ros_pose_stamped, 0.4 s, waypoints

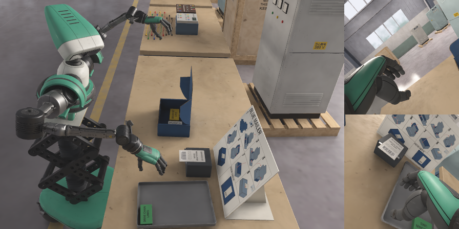R 469 -467 98, 0 4 -100, 100 6 0, 65, tips 15 7 125, 21 87 126, 4 86 125, -13 87 122, -28 90 109. L 500 329 379, 56 -11 -82, -81 15 -57, 42, tips 15 -18 125, 21 -75 126, 4 -75 125, -12 -76 122, -28 -78 109. Base. Camera 527 -1405 1012, 2 83 -56, 100 0 4
right_pose: {position: {x: 0.4686, y: -0.4666, z: 0.0977}, orientation: {x: -0.685, y: -0.728, z: -0.015, w: 0.015}}
right_gripper: {position: 0.0649}
right_thumb: {thumb_x: 0.0150, thumb_y: 0.0066, thumb_z: 0.1247}
right_index: {index_x: 0.0214, index_y: 0.0866, index_z: 0.1256}
right_middle: {middle_x: 0.0040, middle_y: 0.0864, middle_z: 0.1254}
right_ring: {ring_x: -0.0127, ring_y: 0.0870, ring_z: 0.1219}
right_little: {little_x: -0.0277, little_y: 0.0896, little_z: 0.1091}
left_pose: {position: {x: 0.4997, y: 0.3292, z: 0.3795}, orientation: {x: -0.611, y: 0.734, z: -0.231, w: 0.189}}
left_gripper: {position: 0.0416}
left_thumb: {thumb_x: 0.0149, thumb_y: -0.0183, thumb_z: 0.1247}
left_index: {index_x: 0.0210, index_y: -0.0745, index_z: 0.1257}
left_middle: {middle_x: 0.0040, middle_y: -0.0752, middle_z: 0.1254}
left_ring: {ring_x: -0.0122, ring_y: -0.0755, ring_z: 0.1216}
left_little: {little_x: -0.0275, little_y: -0.0780, little_z: 0.1094}
base: {forward: 0.0000, left: 0.0000, turn_left: 0.000}

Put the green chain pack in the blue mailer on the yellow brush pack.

right_pose: {position: {x: 0.4568, y: -0.6291, z: 0.0825}, orientation: {x: -0.676, y: -0.737, z: 0.001, w: 0.002}}
right_gripper: {position: 0.0652}
right_thumb: {thumb_x: 0.0150, thumb_y: 0.0063, thumb_z: 0.1247}
right_index: {index_x: 0.0213, index_y: 0.0860, index_z: 0.1255}
right_middle: {middle_x: 0.0041, middle_y: 0.0862, middle_z: 0.1254}
right_ring: {ring_x: -0.0126, ring_y: 0.0866, ring_z: 0.1219}
right_little: {little_x: -0.0277, little_y: 0.0896, little_z: 0.1093}
left_pose: {position: {x: 0.4996, y: 0.3293, z: 0.3795}, orientation: {x: -0.611, y: 0.733, z: -0.231, w: 0.189}}
left_gripper: {position: 0.0411}
left_thumb: {thumb_x: 0.0148, thumb_y: -0.0190, thumb_z: 0.1248}
left_index: {index_x: 0.0210, index_y: -0.0747, index_z: 0.1258}
left_middle: {middle_x: 0.0039, middle_y: -0.0756, middle_z: 0.1259}
left_ring: {ring_x: -0.0122, ring_y: -0.0763, ring_z: 0.1215}
left_little: {little_x: -0.0275, little_y: -0.0782, little_z: 0.1094}
